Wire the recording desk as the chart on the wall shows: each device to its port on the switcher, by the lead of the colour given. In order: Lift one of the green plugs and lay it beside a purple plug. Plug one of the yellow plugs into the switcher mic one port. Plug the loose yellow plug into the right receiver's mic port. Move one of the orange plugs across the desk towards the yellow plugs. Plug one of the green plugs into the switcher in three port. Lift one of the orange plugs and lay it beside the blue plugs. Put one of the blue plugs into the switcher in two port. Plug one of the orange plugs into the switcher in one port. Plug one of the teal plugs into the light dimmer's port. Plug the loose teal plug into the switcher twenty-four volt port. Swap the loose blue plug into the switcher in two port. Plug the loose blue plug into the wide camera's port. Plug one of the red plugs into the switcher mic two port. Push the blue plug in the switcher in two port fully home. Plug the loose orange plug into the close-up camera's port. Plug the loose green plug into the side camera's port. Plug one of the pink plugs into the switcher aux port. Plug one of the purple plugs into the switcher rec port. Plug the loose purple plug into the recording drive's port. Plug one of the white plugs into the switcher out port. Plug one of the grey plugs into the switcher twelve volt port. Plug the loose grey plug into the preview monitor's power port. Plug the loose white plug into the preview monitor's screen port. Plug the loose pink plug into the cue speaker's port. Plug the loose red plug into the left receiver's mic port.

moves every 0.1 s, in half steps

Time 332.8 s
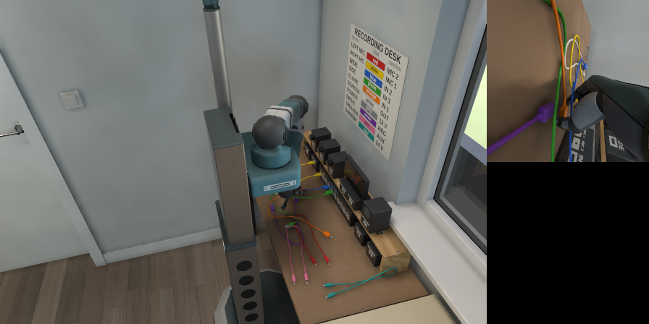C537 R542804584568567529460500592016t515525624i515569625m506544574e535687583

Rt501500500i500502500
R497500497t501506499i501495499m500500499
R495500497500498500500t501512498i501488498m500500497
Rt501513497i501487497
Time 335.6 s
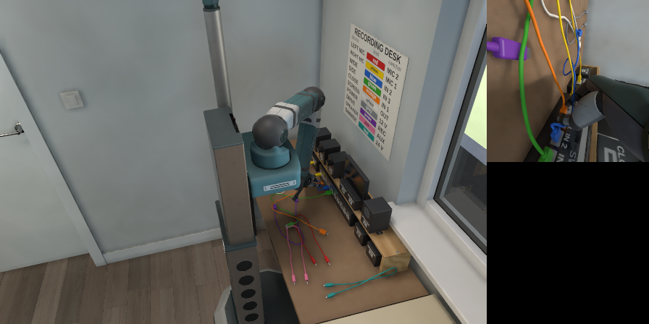C537 R562796585574565517478499598006t515533624i515562625m506545562e551677577

Rt502516495i502485495
Rt502517495i502484495
Rt502517494
Ri502483494
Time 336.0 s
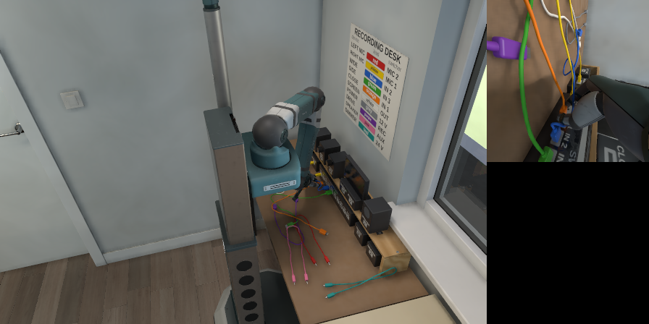C537 R562796585574565517478499598006t515533624i516563625m506545562e551677577

Rt502518494i502482494
hold
hold
hold
hold
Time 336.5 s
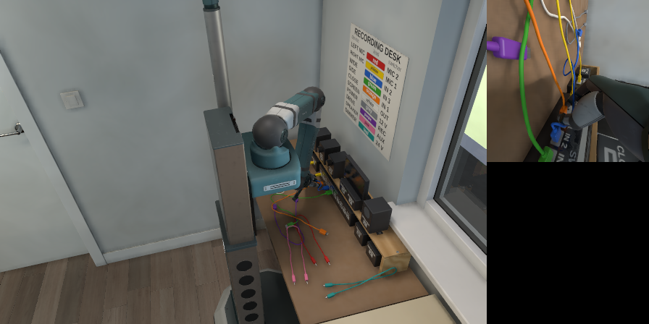C537 R562796585574565517478499598006t514533624i515563625m506545562e551677577

hold
hold
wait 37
R504502499502496490500
R507502497504494482500
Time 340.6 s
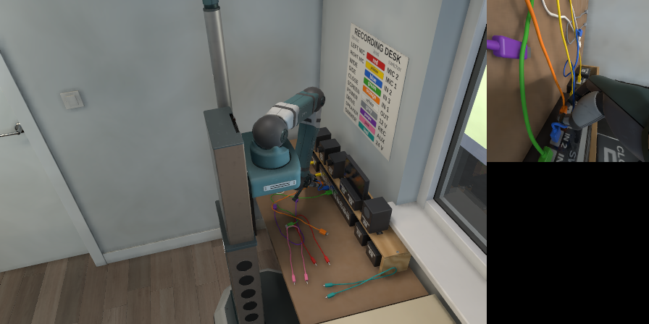C537 R563796585575563518477499597006t514533624i515563625m506545562e551678577

R505502497503496486500
hold
hold
hold
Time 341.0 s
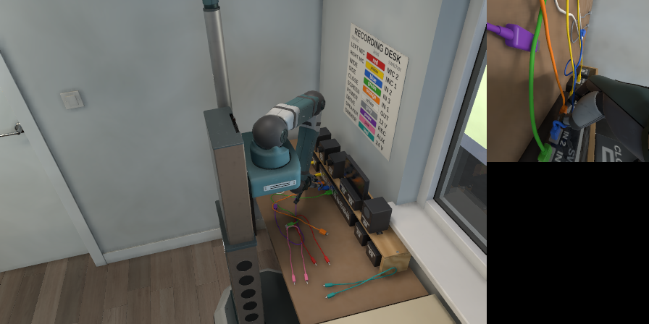C537 R564796584579558520475500597006t514533624i515563625m506545562e551681576

hold
hold
hold
R503500503498498500500
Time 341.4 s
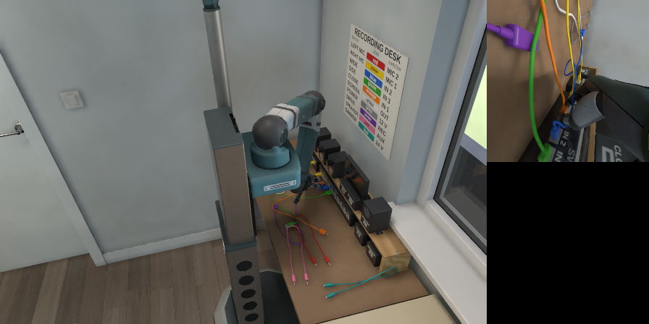C537 R564796584579558520475500597006t514533624i515563625m506545562e551681576

R507502506
R509502506498500500500
R509500504
R509500504500502500500
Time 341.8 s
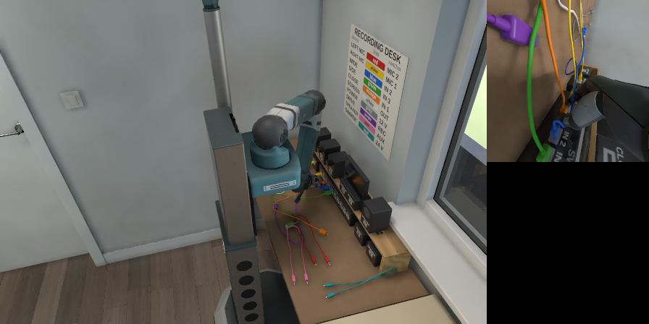C537 R565796585579558520475501597006t515533624i515563625m506545562e552680576

R512500503
hold
hold
hold
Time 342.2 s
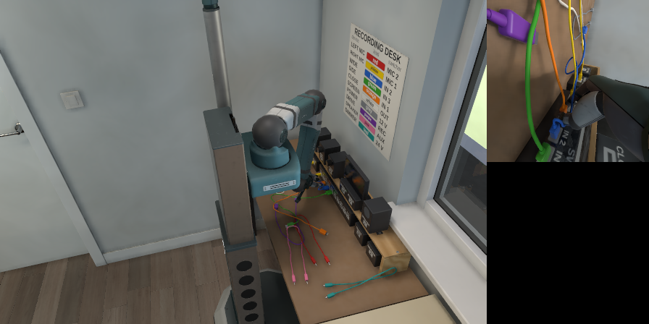C537 R566796585579558519476501597005t516534624i515563625m506545562e552680576

hold
hold
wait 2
R508500500494494488500t502525490i505474489
R513500499489488479500t502527489i505472488
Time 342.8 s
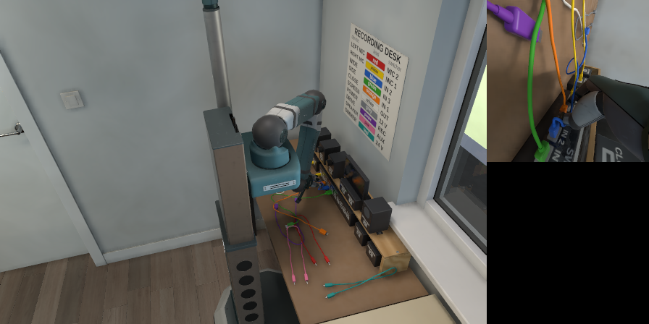C537 R566795585581555520473505596005t517535624i515563625m506545562e552680576

R515502499484486474500
R518502500484486474500
R522502503484486474500
R526502504485488476500
